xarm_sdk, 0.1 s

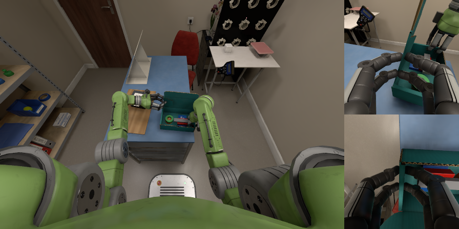R 464 -146 902, 17 -2 -99, 1 100 -1, 3, tips 19 -8 146, 18 11 145, -18 9 145, -18 -10 146. L 565 51 990, 20 -92 -35, -98 -21 0, 1, tips 18 11 141, 18 -5 139, -18 -13 140, -18 0 137. Base. Head 0 57. Camera 102 1 1567, 54 0 -84, 0 -100 0
right.set_servo_cartesian([464.2, -145.9, 901.9, -179.2, 9.7, 179.3])
right.set_gripper_position(17)
right.move_thumb(18.7, -7.5, 145.9)
right.move_index(18.4, 11.0, 145.0)
right.move_middle(-18.4, 8.6, 145.0)
right.move_ring(-18.4, -10.1, 146.1)
left.set_servo_cartesian([564.6, 50.6, 990.1, -179.4, -69.6, -78.5])
left.set_gripper_position(4)
left.move_thumb(18.1, 11.4, 141.1)
left.move_index(18.4, -5.2, 139.3)
left.move_middle(-18.4, -12.8, 140.2)
left.move_ring(-18.4, 0.3, 136.9)
base.move(0.0, 0.0, 0.0)
head.move(0.1, 57.2)

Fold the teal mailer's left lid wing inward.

right.set_servo_cartesian([466.8, -140.6, 903.3, -179.8, 10.0, 179.7])
right.set_gripper_position(0)
right.move_thumb(18.5, 23.9, 124.5)
right.move_index(18.4, -29.8, 115.1)
right.move_middle(-18.4, -31.4, 115.0)
right.move_ring(-18.4, 33.5, 112.8)
left.set_servo_cartesian([563.5, 42.1, 984.4, -182.5, -69.8, -75.9])
left.set_gripper_position(0)
left.move_thumb(18.2, -3.9, 133.5)
left.move_index(18.4, 14.4, 127.6)
left.move_middle(-18.4, 14.9, 126.7)
left.move_ring(-18.4, -13.0, 128.4)
base.move(0.0, 0.1, 0.0)
